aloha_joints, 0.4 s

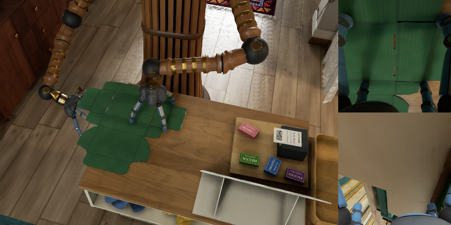R joints 82 37 -97 67 109 -79 -65, 545 -275 718, 6 92 -39, 73 23 65, 195, tips 0 -137 159, 138 0 162, 0 138 162, -138 0 162. L joints 32 70 -104 108 66 -82 30, 568 28 866, 0 -2 -100, -65 76 -1, 195, tips 0 111 179, 110 -1 179, 0 -111 179, -111 0 179. Torso joints 403. Base. Camera 1537 283 2119, -61 -11 -78, -19 98 1
[0.561, 1.215, -1.820, 1.877, 1.158, -1.438, 0.524, 1.00, 0.000, 0.111, 0.179, 0.110, -0.001, 0.179, 0.000, -0.111, 0.179, -0.111, 0.000, 0.179, 1.434, 0.643, -1.693, 1.163, 1.911, -1.380, -1.136, 1.00, 0.000, -0.137, 0.159, 0.138, 0.000, 0.162, 0.000, 0.138, 0.162, -0.138, 0.000, 0.162, 0.403, 0.000, 0.000, 0.000]

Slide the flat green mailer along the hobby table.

[0.564, 1.209, -1.826, 1.875, 1.150, -1.427, 0.523, 0.96, 0.000, 0.102, 0.182, 0.105, 0.001, 0.180, 0.000, -0.105, 0.181, -0.102, -0.001, 0.181, 1.441, 0.634, -1.705, 1.186, 1.903, -1.360, -1.120, 1.00, 0.000, -0.136, 0.159, 0.138, 0.000, 0.162, 0.000, 0.138, 0.162, -0.138, 0.000, 0.162, 0.402, 0.000, 0.000, 0.000]
